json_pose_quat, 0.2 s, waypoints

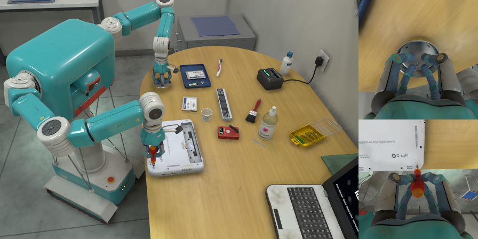R 570 -206 878, -1 -2 -100, -19 -98 2, 17, tips 0 -16 122, 14 0 122, 0 14 122, -16 0 122. L 333 292 775, 0 0 -100, 58 -82 0, 22, tips 0 17 123, 18 0 123, 0 -18 123, -18 0 123. Base. Camera 921 -764 1674, -30 65 -69, 90 44 3
{"right": {"position": [0.570, -0.206, 0.878], "rotation": [0.009, 0.995, -0.098, -0.005], "gripper": 0.017, "thumb": [0.000, -0.016, 0.122], "index": [0.014, 0.000, 0.122], "middle": [0.000, 0.014, 0.122], "ring": [-0.016, 0.000, 0.122]}, "left": {"position": [0.333, 0.292, 0.775], "rotation": [0.001, -0.953, -0.302, 0.001], "gripper": 0.022, "thumb": [0.000, 0.017, 0.123], "index": [0.018, 0.000, 0.123], "middle": [0.000, -0.018, 0.123], "ring": [-0.018, 0.000, 0.123]}, "base": [0.000, 0.000, 0.000]}

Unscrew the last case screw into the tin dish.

{"right": {"position": [0.570, -0.206, 0.875], "gripper": 0.002, "thumb": [0.000, 0.006, 0.106], "index": [-0.016, 0.009, 0.100], "middle": [0.006, -0.022, 0.092], "ring": [0.014, 0.009, 0.101]}, "left": {"position": [0.332, 0.292, 0.775]}}
